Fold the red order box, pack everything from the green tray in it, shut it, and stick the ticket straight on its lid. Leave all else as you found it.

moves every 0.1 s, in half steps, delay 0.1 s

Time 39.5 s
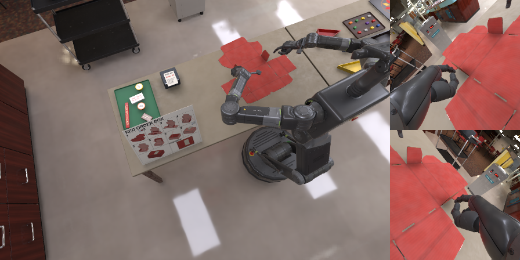C569 R656803505496600499423498564000t533578595i529610621m505540564r490537558l478538555e751746466 L563803454502600503513502401000t532422594i529390621m506460564r490462559l478462554e538737356

R620520485507506486500 L449520390492494512500
R616522485505506487500 L449522393492494512500
R610532491505504487500 L448532404492496512500
R598540498506504488500 L450540418492496512500
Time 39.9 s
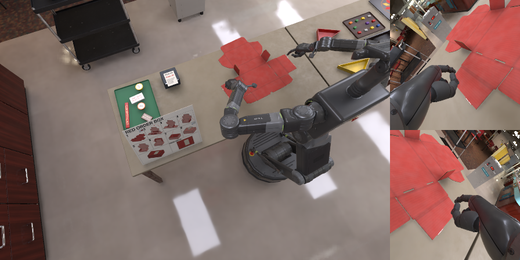C569 R681809502506600504426502567000t533578595i529610621m505540564r490537558l478538555e768740458 L552808431493600497517498401000t532422594i529390622m506460564r490462559l478462554e537734337

R571546507505504489500 L455546443493496510500
R545544512504502493500 L465546468496496507500
R522528509 L480530487497498505500
R507510504
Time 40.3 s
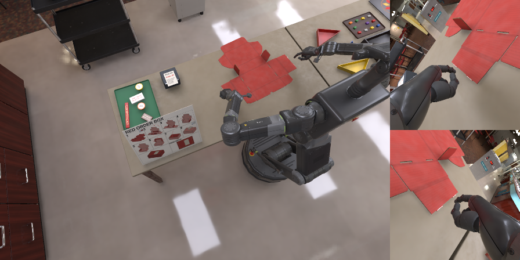C569 R692817504511599507427504568000t533578595i529610621m505540564r490537558l478538555e772740454 L544817422488599494519496402000t532422594i529390622m506460564r490462559l478462554e538735332

hold
hold
R495518502 L497518501
R491536504 L494536504
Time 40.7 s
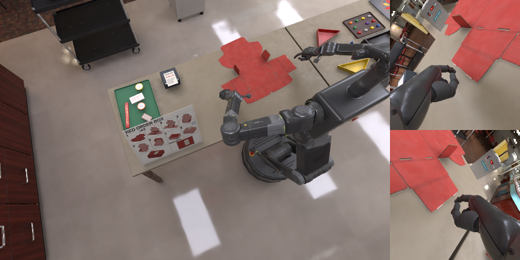C569 R692819504511599507427504568000t533578595i529610621m505540564r490537558l478538555e771741454 L544819422487599493519496402000t532422594i529390622m506460564r490462559l478462554e538735333

R490538502 L497538505
R492526498 L502528505
R488512494 L512514506e500506513
R485504490 L517502506501500498500e499500511
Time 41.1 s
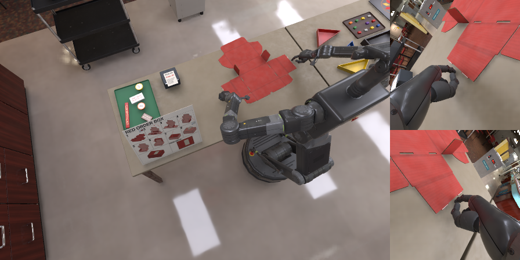C569 R690825504511599507427504568000t533578595i528610621m505540564r490537558l478538555e768745455 L544825424487599494519496402000t532422594i528389621m506460564r490462559l478462554e538738336

R488500492495500506500i501499501 L513498505505500491500
R497496496490500515500 L504496502508500484500
R502490501488500519500 L500492500510500480500
R502488501490500520500 L499488497510500480500
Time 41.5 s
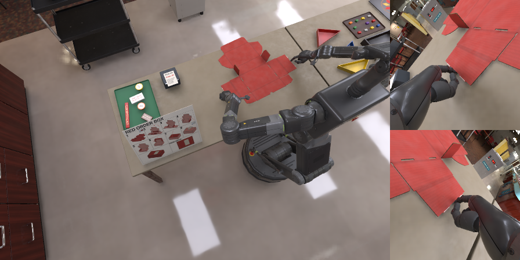C569 R689824503503600501427501569000t533578595i528609622m505540564r490537558l478538555e770744455 L546824425497600499519499402000t532422594i528391622m506460564r490462559l478462554e538737334

R504496502494500512500 L496494498506502488500i502499499
R508508502i502502499 L493506496
R509512505501500498500i502502499 L491512495499500502500
R509512505503500495500 L492512494497500505500
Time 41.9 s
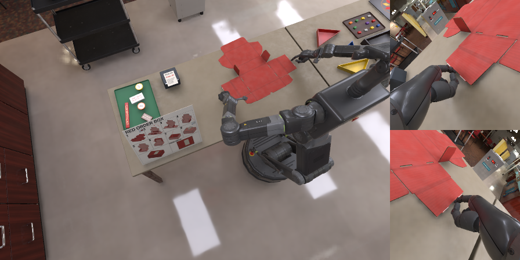C569 R690825504498600498427499569000t533578595i529610621m505540564r490537558l478538555e770743454 L545825424502600501519501402000t532422594i529390621m506460564r490462559l478462554e538737333

R500508500501500498500i499500500 L500508500499500502500
R492504494497500505500 L509504505503500495500i499500500
R490506493489498517500 L512506504509500482500
R496508495484498526500 L506508501514500473500
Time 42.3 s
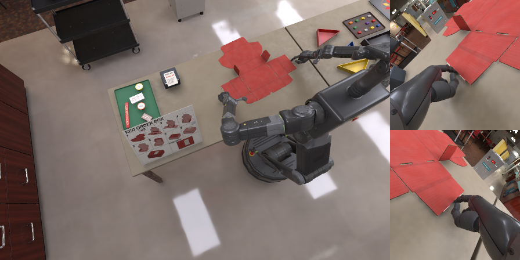C569 R689826503493600496427498568000t533578595i527610621m505540564r490537558l478538555e770743454 L546826424507600504519502402000t532422594i527390621m506460564r490462559l478462554e538737333

R497506496485500524500 L504504502513500475500
R496502498492500516500 L504500502508502484500
R495498497494498512500 L506498501506502488500i503500500
R496498495493498510500i504500500 L511498501506504488500
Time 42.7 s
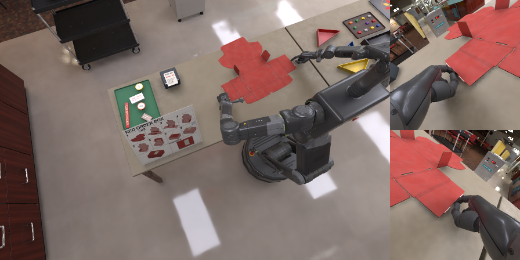C569 R688827503479597489428493569000t533578595i525609622m505540564r490537558l478538555e771742454 L546827425521597511520507402000t532422594i526391621m506460564r490462559l478462554e538735334

R496498495495498511500 L507498504506502488500i504499500
R491494495493498514500i505501499 L505494507508500488500
R489490495492498516500i506502499 L511490505507502486500i505497499e509530473
R485480490492498516500i506503499 L515480506508502484500i506497499
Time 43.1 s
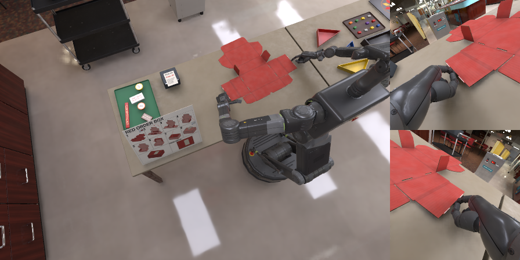C569 R687826503470594484430490570000t533578595i525607622m505540564r490537558l478538555e771744453 L547826425529594516523510403000t532422594i525392622m506460564r490462559l478462554e538736333

R481468484493502510500 L523468507505500489500
R476458481494504504500i507504498 L530458511501498494500i507496499
R478454486497504501500i506502499 L525454513499498497500i506498499e492460507
R476454485497502501500i505502499 L528452512497498496500i505498499e496472500
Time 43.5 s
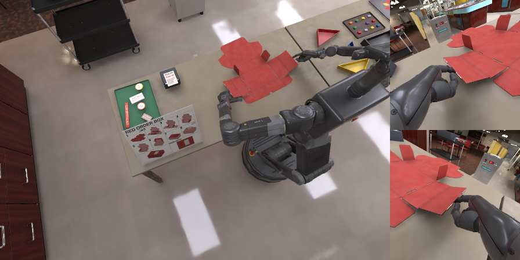C569 R684818500465592482433489573000t533578595i530610621m505540564r490537558l478538555e773740453 L551818427534592520526511404000t532422594i530388621m506460564r490462559l478462554e537732332

R472454484497502496500 L532454512496498498500i504500499e500488491
R472454481498504495500i502500500 L531454514496496503500
R466452478500504496500 L536454517494496504500
R461448475500504496500i501499500 L539448520494494504500i501501500
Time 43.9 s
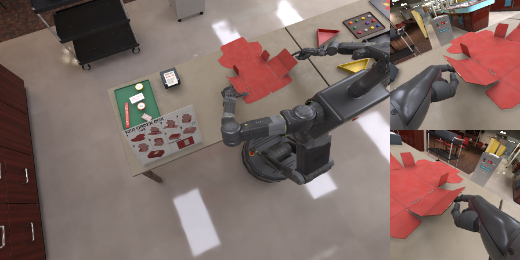C569 R678809497467593482435492576000t533578595i532612621m505540564r490537558l478538555e774737453 L557809430533593518529508405000t532422594i532389620m506460564r490462559l478462554e538730330

R456452475501506494500i500499500 L543452522495494504500
R456458475501506494500 L544458523496494503500
R455464474500506496500i499499500e482502518 L547466522496494503500i500501501
R455472474500504496500 L546472524496496503500i499501501
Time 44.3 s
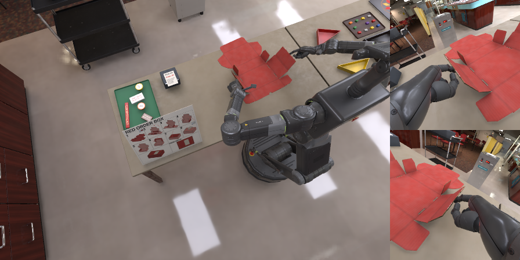C569 R669800491470594484438494579000t533578595i531610621m505540564r490537558l478538555e771737456 L567800435530594517534506406000t532422594i532390621m506460564r490462559l478462554e537731333

R458478476501504494500i499500500 L543478522495496504500
R464484479501504494500i498500500 L539482520495496504500i498501500
R504496500503504490500 L497496496494496508500i498500500
R558506528508506484500 L444506464492496516500
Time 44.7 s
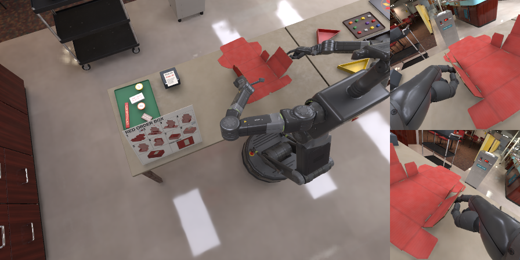C569 R664797488474596486441496581000t533578595i529609621m505540564r490537558l478538555e767739459 L572797438526596514537504407000t532422594i530391622m506460564r490462559l478462554e537733338

R598522537512506477500i500500501 L415524438488494523500i499499500
R609538529513506475500 L417540426487494525500
R602554499513506475500 L447554414485494524500
R589562463513506475500 L484560404485492524500
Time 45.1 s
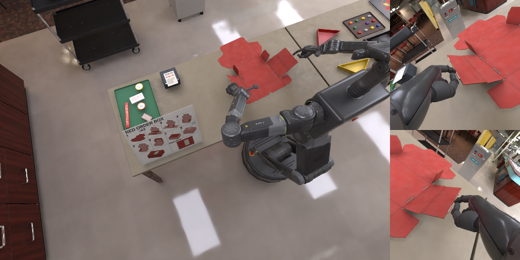C569 R685805494491599496444498583000t533578595i529610622m505540564r490537558l478538555e776735452 L556805422508599506540502409000t532422594i529390622m506460564r490462559l478462554e538730326

R571556424513508475500i500500499 L525554398485492524500
R551540396515508476500 L560540401485494524500e506508488
R503524394515506476500 L588526442487494525500
R447516410513506475500e434582545 L604516495488494523500
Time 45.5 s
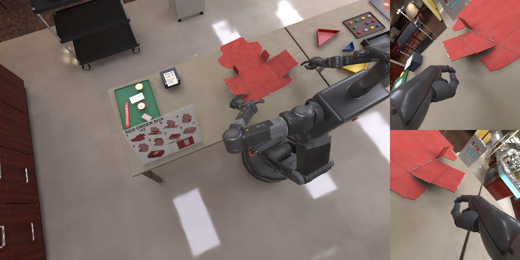C569 R696814475508599506449499586000t533578595i529609621m505540564r490537558l478538555e779737448 L566814403490599496545501411000t532422594i529390622m506460564r490462559l478462554e539733325

R423514436509506478500 L598512528487494520500
R425508457506504483500 L579510538489494517500
R450504474505502489500 L549504527493498510500
R480500487 L520500508
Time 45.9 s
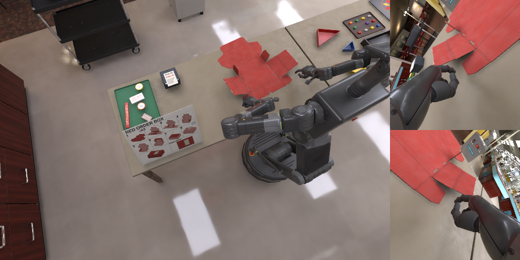C569 R683816465520597511452500588000t533578595i529610621m505540564r490537558l478538555e761755456 L582816409479597489548500412000t532422594i529390622m506460564r490462559l478462554e541749348

hold
hold
R495524497 L496524500
R488546496498502499500 L490546502
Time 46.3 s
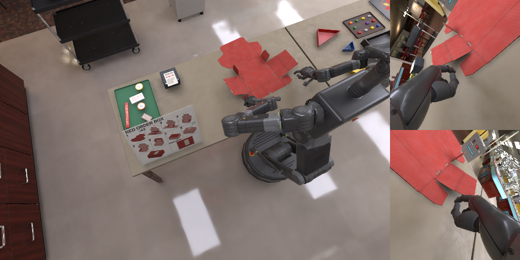C569 R682818464521597512452499588000t533578595i529610621m505540564r490537558l478538555e760756456 L582818408479597489548500412000t532422594i529390622m506460564r490462559l478462554e541750348

R488544494 L495544502e504512505
R491528495500500500500 L501530503
R489514495 L510514507
R488504494 L517504506
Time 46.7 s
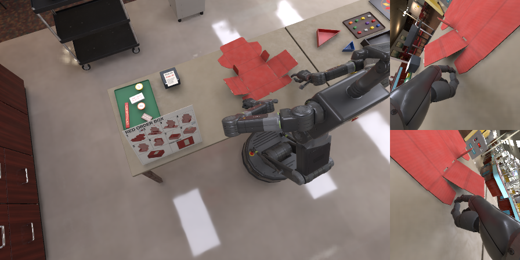C569 R680825463521597512452500588000t533578595i528610621m505540564r490537558l478538555e757761456 L582825409479597489548501412000t532422594i528389621m506460564r490462559l478462554e542753349

R489502495i501499501 L511500505
R496502498499500502500 L503500504499500497500i502501500
R500502500491500513500 L500502500507500486500
R504504502484498526500i503499501 L496502498514500473500i503501500
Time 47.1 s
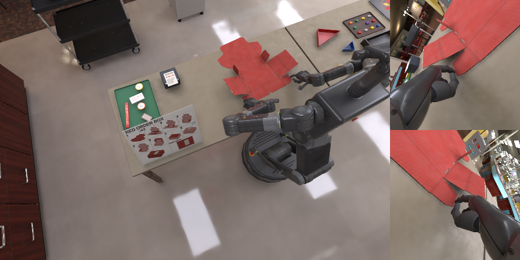C569 R679825462517598510453499588000t533578595i527610621m505540564r490537558l478538555e757761455 L583825410482598491548501413000t532422594i527390621m506460564r490462559l478462554e542753348

R505504503482498531500 L496502495516502468500
R506504501479498532500i504499500e550454485 L496502498517502466500
R504502502478498534500i504500500 L496502498517502466500i503501500
R502502501480498535500i505500499 L496500500517502466500
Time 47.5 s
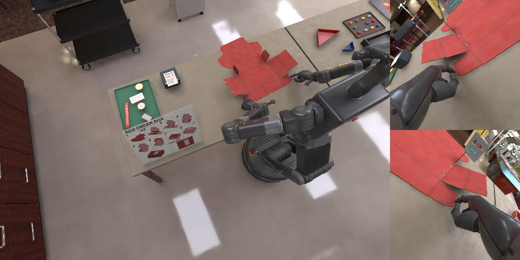C569 R679826462493600497453500588000t533578595i527610621m505540564r490537558l478538555e769752452 L583826410506600504548500412000t532422594i527390621m506460564r490462559l478462554e540746335

R502500501481498533500i505499500 L497500501517500466500i504501500
R500498500481498533500 L500498500520500465500
R499496502482498536500i505498500 L500498500520502465500i505501500
R496496498482498536500 L502496501519504467500
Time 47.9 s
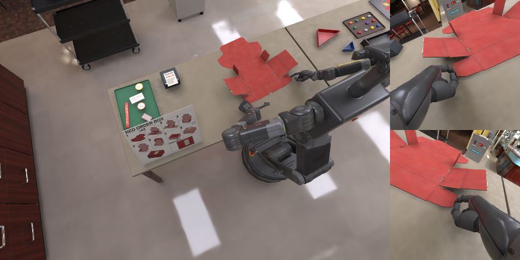C569 R679826462470594484453500588000t533578595i527610621m505540564r490537558l478538555e776746447 L583826410530594517549500413000t532422594i527390621m506460564r490462559l478462554e541741325

R495494497484498532500i506498500 L505494503516504468500i506501500
R492492494486496527500 L509492505514504473500
R487486491490496520500 L514486507510504480500i506502501
R483480489493496514500 L518480509506504488500i507503501
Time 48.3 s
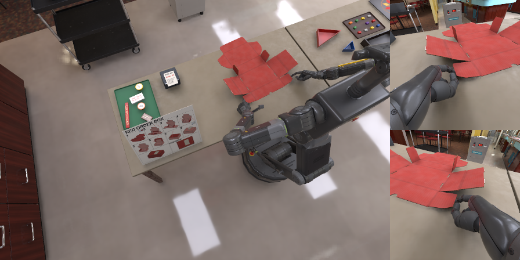C569 R678824462453585476454500589000t533578595i527612620m505540564r490537558l478538555e779744444 L584824410546585526550500413000t532422594i527388620m506460564r490462559l478462554e541739320

R479474489496494507500i507496501 L522474514
R478474486i508496502 L523476512i508505502
R480482487 L520486510i508506502
hold
